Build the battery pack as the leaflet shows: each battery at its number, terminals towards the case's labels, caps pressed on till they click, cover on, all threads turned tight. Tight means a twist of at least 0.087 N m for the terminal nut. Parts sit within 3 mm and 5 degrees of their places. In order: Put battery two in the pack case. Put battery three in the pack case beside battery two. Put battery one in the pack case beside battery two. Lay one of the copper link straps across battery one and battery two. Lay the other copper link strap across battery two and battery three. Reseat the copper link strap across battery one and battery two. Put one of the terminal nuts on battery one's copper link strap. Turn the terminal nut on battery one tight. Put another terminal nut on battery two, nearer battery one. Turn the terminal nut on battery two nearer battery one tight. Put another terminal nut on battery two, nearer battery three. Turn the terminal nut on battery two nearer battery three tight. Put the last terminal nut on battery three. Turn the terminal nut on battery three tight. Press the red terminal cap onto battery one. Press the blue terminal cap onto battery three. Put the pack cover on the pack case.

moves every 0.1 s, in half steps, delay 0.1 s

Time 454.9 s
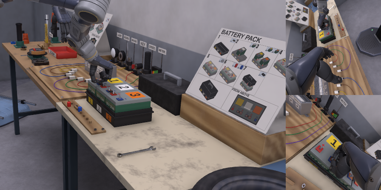C519 R462608589500600500577500563000t516535606i519555608m507544570r490540563l478539557e465521506 L401571657481597518430474566085t515503624i521403625m504403625r488402622l473406607e320532666

R496502499t502507497i501494497r500500499
Rt501502499i500498499r500499500
Rt500499500i500501500r500500501
Rt500497500i500502500r500500501
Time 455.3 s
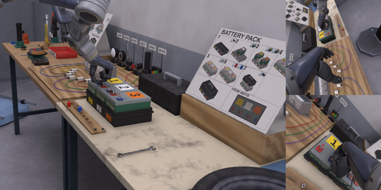C519 R462608589500600500577500563000t516535606i519555608m507544569r490541561l478539556e465521506 L401571657481597518430474566085t515503624i521403625m504403625r488402622l473406607e320532666

Rt500496501i499504500m500500501
Rt500495501i499505500
Rt501498500i499507500m500500502r500500502l500500502
Ri499507500m500500502
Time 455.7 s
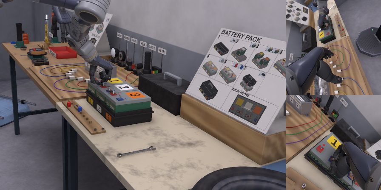C519 R461609589500600500577500563005t516531607i518559607m507544570r490541562l478539556e465521506 L401571657481597518430474566085t515503624i521403625m504403625r488402622l473406607e320532666

R498498498500494500500i499506501m500500502r500500502
R500498500500462500500i500501500m500500503r500500502l501500502e507464493
R500496500500426500500i500499500e511430492
R500496498502410500500i500498500r500499501e512406516
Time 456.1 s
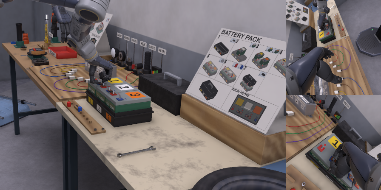C519 R461609590500600500569500572009t517531606i517566608m507544572r490541565l478539558e466518506 L401571657481597518430474566085t515503624i521403625m504403625r488402622l473406607e320532666

R500498498502414500500
R500496500500448500500i500499500
R502496500500482500500
hold
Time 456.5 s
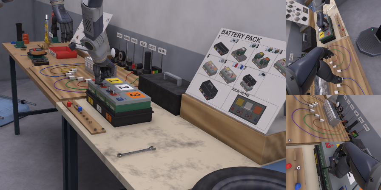C519 R461608590500600500520500598009t518530606i518564608m507544574r490540566l479539559e467501511 L401571657481597518430474566085t515503624i521403625m504403625r488402622l473406607e320532666

hold
hold
hold
R496500497
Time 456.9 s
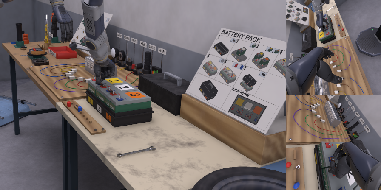C519 R462608590500600500518500598008t517531606i518564608m507544574r490540566l479539559e467500512 L401571657481597518430474566085t515503624i521403625m504403625r488402622l473406607e320532666

hold
hold
hold
R498500500500480500500t500504500i500495500
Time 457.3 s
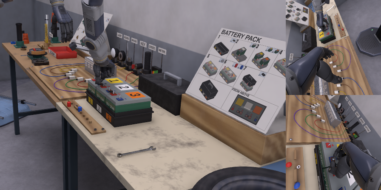C519 R461608590500600500518500598008t517531606i518564608m507544574r490540566l479539559e467500512 L401571657481597518430474566085t515503624i521403625m504403625r488402622l473406607e320532666

R498500500500462500500
R500500500500472500500i500495500
R500500500500494500500i500495500
R498500498502524500500t500501501i500495500
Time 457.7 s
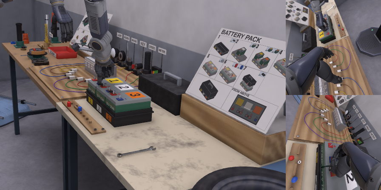C519 R461609590500600500500500600002t517534606i518559608m507544574r490540566l479539559e466496517 L401571657481597518430474566085t515503624i521403625m504403625r488402622l473406607e320532666

R497500495502546500500i500495500
R497502495500556500500t501497500i501495499
R499502496500558500500t501502498i501496497e497568455
R499502496500558500500t501504498i501496497m500500498r500501498l500500499
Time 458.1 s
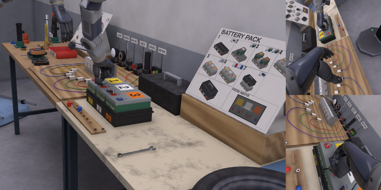C519 R461608590500600500533500594001t517533606i519556609m507544574r490540566l479539559e467504508 L401571656481597518430474566085t515503624i521403625m504403625r488402622l473406607e320532666

R499502494500558500500i501495496l500500498
R497500493500558500500t501505498i501494497m500500497r500500497e490558498
R497500495500554500500t501505498i501493497r500500498l500500498
R497502495500534500500t501506497i501492496m500500498
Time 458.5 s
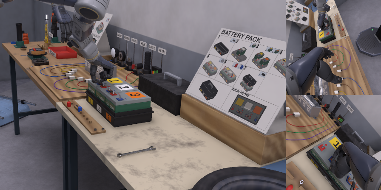C519 R461608590500600500570500572000t517535606i519556608m507544571r490540563l479539557e465518504 L401571657481597518430474566085t515503624i521403625m504403625r488402622l473406607e320532666

R496502497t502507497m500500498r500501499l500501498
hold
Rt502508496i502491495r500500499
Rt501506497i501493497r500500499
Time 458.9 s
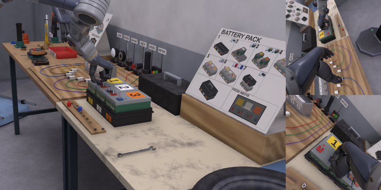C519 R461608590500600500577500564000t517535606i519556608m507544569r490541562l478540556e465522505 L401571657481597518430474566085t515503624i521403625m504403625r488402622l473406607e320532666

Rt500502499i500498499r499500500
Rt500499500i500501500r500500501
Rt500497500i500502500l500500501
Rt500495502i499504500
Rt500495500i499505500
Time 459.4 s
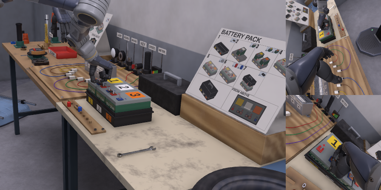C519 R461609590500600500577500564002t517533606i519557608m507544569r490541562l478540556e464522505 L401571657481597518430474566085t515503624i521403625m504403625r488402622l473406607e320532666

Rt501498500i499507500m500500502r500500502l500500501
Ri499507500l501499502
R500498498500494500500l501499503
R500498500500462500500i500501500m500500503r500500502e510460491
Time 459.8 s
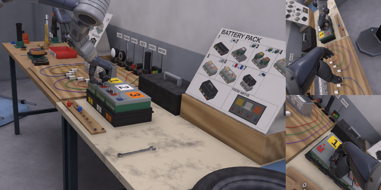C519 R461609590500600500576500565009t517530606i518565608m507544571r490541564l479540558e464522505 L401571657481597518430474566085t515503624i521403625m504403625r488402622l473406607e320532666

R500496500500428498500i500499500
R500496500500412498500i500498500m499500503r500499501e515402521
R500498500500414500500
R500496500502446502500
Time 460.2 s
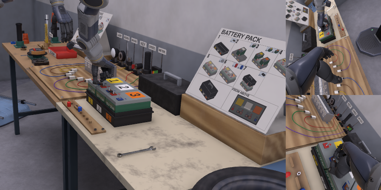C519 R461609590501600500526500597009t518530606i518564608m506543574r490540566l479539559e467504509 L401571656481597518430474566085t515503624i521403625m504403625r488402622l473406607e320533667

hold
R500498498500496500500
hold
hold
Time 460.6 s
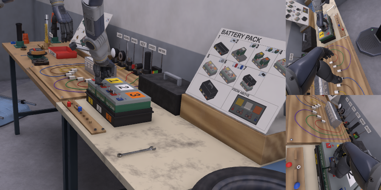C519 R461608590500600500517500599009t518530606i518564608m506543574r490540566l479539559e467500512 L401571657481597518430474566085t515503624i521403625m504403625r488402622l473406607e320533667

R498500498500528500500
R498500498500558500500
R499500494500568500500e491588456
R499500494500568500500
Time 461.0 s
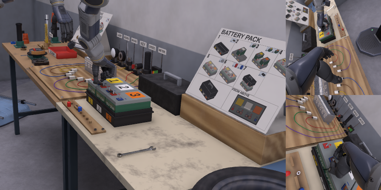C519 R461609590500600500543500590009t517530606i518564608m506543574r490540566l479539559e467508506 L401571657481597518430474566085t515503624i521403625m504403625r488402622l473406607e320533667

R498500498500568498500e486574502
R498500500500564498500
R496502499500538500500
R496504499500512500500
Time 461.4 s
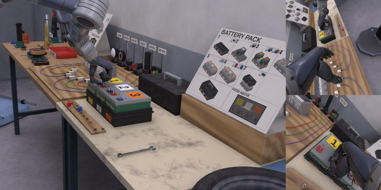C519 R461609589500600500580500560009t517530606i518564608m506543574r490540566l479539559e464524504 L401571657481597518430474566085t515503624i521403625m504403625r488402622l473406607e320532666

hold
hold
hold
hold
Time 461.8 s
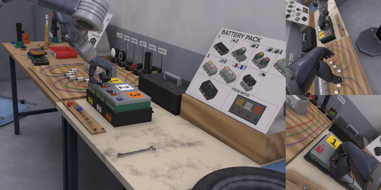C519 R461609589500600500581500558009t517530606i518564608m506543574r490540566l479539559e463526505 L401571657481597518430474566085t515503624i521403625m504403625r488402622l473406607e320532666

Rt500503500i500496500
Rt500504500i501495500
hold
Rt500503500i500499500
Rt500500499i500497498
Rt501507496i502491495m500500498r500501498l500500499
R500500498t502514492i504484490m501500497r500500497l500500497
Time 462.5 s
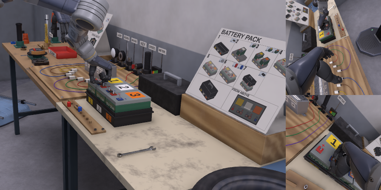C519 R461609590500600500581500559005t517533607i518562608m506543574r490540566l479539559e463526505 L401571657481597518430474566085t515503624i521403625m504403625r488402622l473406607e320532666

Rt502520488i504479486
Ri504481488m500500497r500500497
Rt502521487i504480487m500500497r500500497l501501498
Ri504480487m500500497l501501498
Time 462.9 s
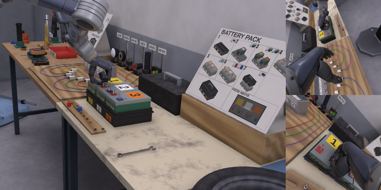C519 R461609590500600500581500558004t518533606i518560607m507543571r491540562l479539557e463526505 L401571657481597518430474566085t515503624i521403625m504403625r488402622l473406607e320532666

R498500498m500500497r500500497l501501498
Rm500500497l500500498
Rm500500497r499501497l500500498
hold
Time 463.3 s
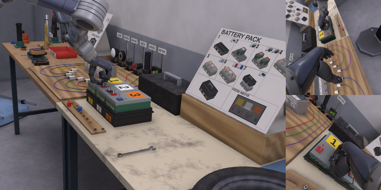C519 R461609589500600500581500558003t518534607i519560608m506544567r491540559l479540554e463526505 L401571657481597518430474566085t515503624i521403625m504403625r488402622l473406607e320532666

Rt502516491i503484490m500500498l500500499
R498500498t501506497i501494497m500500501r500500501
R498498498t500499500i500501500l500500501e501496504
Rt500498500e501496504
hold
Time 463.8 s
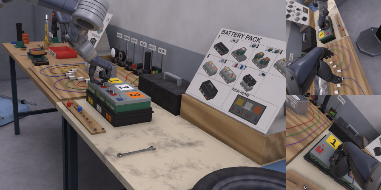C519 R461609589500600500581500558004t518533607i518560608m507543566r490541558l478540553e463526505 L401571657481597518430474566085t515503624i521403625m504403625r488402622l473406607e320532666

Rt500499500i500501500
Ri500501500m500500503r500500502l501499502
R500498498m500500506r500498503l501498503
Rm500500506r500498503l501498503
R500498498m500500505r500499503l500499502
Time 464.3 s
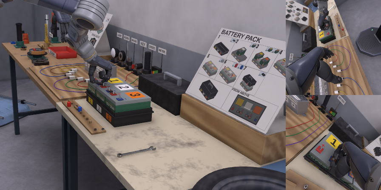C519 R461609589500600500581500559005t518532607i518561608m507543569r490540560l479539555e464525505 L401571657481597518430474566085t515503624i521403625m504403625r488402622l473406607e320532666

R500498498l500500502
R500498498r500500502
R500498498r500500502
Rl500500501
Rr500501501
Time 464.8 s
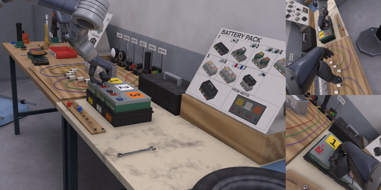C519 R462609589500600500581500559006t518532607i518562608m507543574r490539564l479538558e464525505 L401571657481597518430474566085t515503624i521403625m504403625r488402622l473406607e320532666

Rt500505500i500495500r500501502l500501501
Rr500501501
Ri500495500
Rt500499499i500499499
Rt500504497i501493496m500500499r500500499l501500499
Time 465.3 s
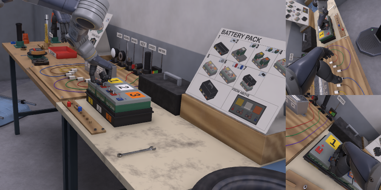C519 R462608589500600500581500559002t518534607i518559609m507543574r490540566l478539559e464525505 L401571657481597518430474566085t515503624i521403625m504403625r488402622l473406607e320532666

Rt501512492i503487491m500500497r500500497l501500498
Rt502514492i503487492l501500497
Rm500500497r500500497
Rt501515492i502487493m500500497r500500497l500500498
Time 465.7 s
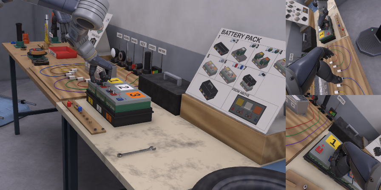C519 R462609589500600500581500559000t518535606i519556607m507543571r490540563l479539556e464525505 L401571657481597518430474566085t515503624i521403625m504403625r488402622l473406607e320532666

Ri503487492m500500497r500500497l500500498
Rt502516491i503486492m500500497l500500498
Rt502516490i503486491m500500497r500501498l500501498
hold
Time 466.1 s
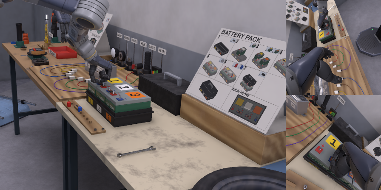C519 R462608589500600500581500559000t518535606i519555607m507543567r491540560l479539554e464525505 L401571657481597518430474566085t515503624i521403625m504403625r488402622l473406607e320532666

R500502498500502500500t502518489i503485490m500501498r499501498l500501499
R500502498500506500500
R498504498500516500500t503519488i504484489m500501498r500501498l500501499
R498504498500528500500e495520519
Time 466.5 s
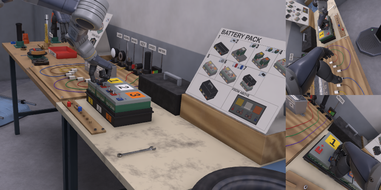C519 R462608589500600500583500556000t518535607i519555607m507544565r490541558l478541553e464526505 L401571657481597518430474566085t515503624i521403625m504403625r488402622l473406607e320532666

R498504498500536500500t503520487i504483488r500501499l500501499
R498504498500538500500
R498504498500540500500t503521486i504482487m500500499r499501499l500500499
R498504498500540500500e489524533
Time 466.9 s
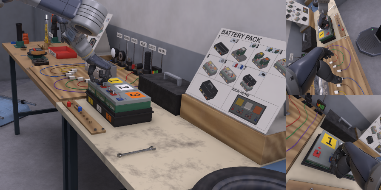C519 R461608589500600501595500532000t516535606i519556607m507545564r490542557l478542552e462531509 L401571657481597518430474566085t515503624i521403625m504403625r488402622l473406607e320532666

R498504498500530500500
R498504498500514500500
hold
hold
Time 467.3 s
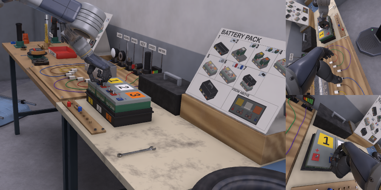C519 R461608589500600501599500516000t516535606i519556607m507545563r489542557l478541551e460534514 L401571657481597518430474566085t515503624i521403625m504403625r488402622l473406607e320532666

R498504498500516500500
R498504498500532500500
R498504498498538500500
R498504498500538502500e489516533
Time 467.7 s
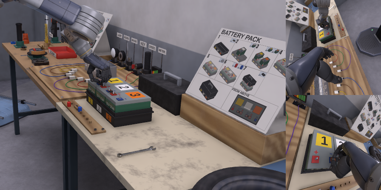C519 R461608589500600501600500501000t516535606i519556608m507545563r489542557l478541551e459537516 L401571657481597518430474566085t515503624i521403625m504403625r488402622l473406607e320532666

R498504498500538502500
R498504498500538500500
R498504498500538500500
R498504498500538500500
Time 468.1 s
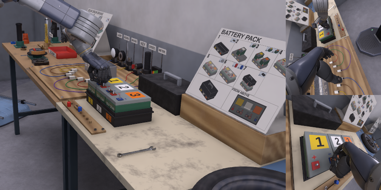C519 R461608589500600500596500473000t516535606i519556608m507545563r489542557l478541551e456540522 L401571657481597518430474566085t515503624i521403625m504403625r488402622l473406607e320532666

R498504498500538500500t506521486i504481486r500501499
R498504498500534500500e487508528
R498504498500522500500
hold
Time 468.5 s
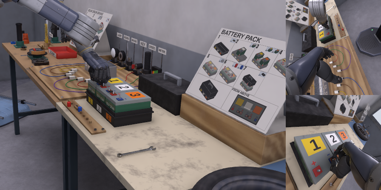C519 R461608589500600500586500450000t515535607i519556608m507545563r490543556l478542551e453543528 L401571657481597518430474566085t515503624i521403625m504403625r488402622l473406607e320532666

hold
Rt506517490i503485490
Rt502506497i501494497
Rt500499500i500501500
Rt500498500i500502500
Rt500496501i500504500
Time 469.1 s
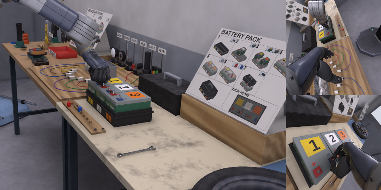C519 R461608589500600500586500448000t514535606i519556608m507545563r490543556l478542551e453543528 L401571657481597518430474566085t515503624i521403625m504403625r488402622l473406607e320532666

Rt500495501i499505500
Rt500497500i499505501
Rt500499500
R499500496500494500500i499504502
